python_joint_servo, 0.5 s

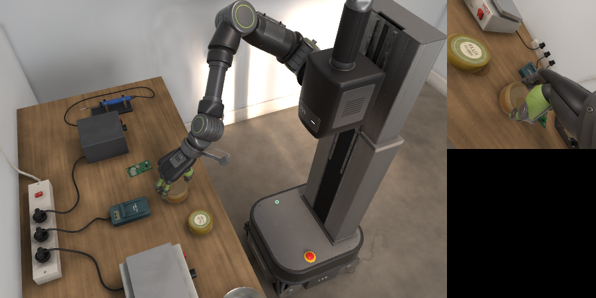R joints 129 14 40 100 78 40 -102, 542 14 35, 5 -14 -99, 98 22 2, 64, tips 13 10 113, 25 90 112, 6 89 114, -12 48 55, -26 45 51. Torso joints 638. Camera 649 653 885, -25 -63 -74, -93 37 0
arm.servo_j([2.243, 0.236, 0.704, 1.751, 1.360, 0.703, -1.788])
arm.gripper.move(0.064)
arm.move_thumb(0.013, 0.010, 0.113)
arm.move_index(0.025, 0.090, 0.112)
arm.move_middle(0.006, 0.089, 0.114)
arm.move_ring(-0.012, 0.048, 0.055)
arm.move_little(-0.026, 0.045, 0.051)
torso.move(0.638)

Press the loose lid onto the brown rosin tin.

arm.servo_j([2.252, 0.246, 0.707, 1.762, 1.386, 0.707, -1.810])
arm.gripper.move(0.066)
arm.move_thumb(0.013, 0.008, 0.113)
arm.move_index(0.026, 0.092, 0.112)
arm.move_middle(0.006, 0.090, 0.114)
torso.move(0.637)
